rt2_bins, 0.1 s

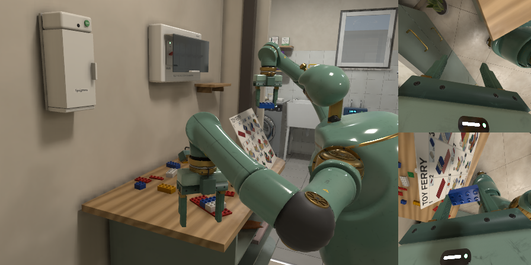R 431 -273 1142, 0 0 -100, -85 -53 0, 62. L 411 419 932, 1 1 -100, -72 -70 -1, 77. Base. Camera 137 1035 1276, 41 -89 -20, -91 -42 2

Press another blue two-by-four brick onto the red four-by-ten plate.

0 128 128 128 128 128 128 134 128 128 128 128 128 128 76 127 139 126
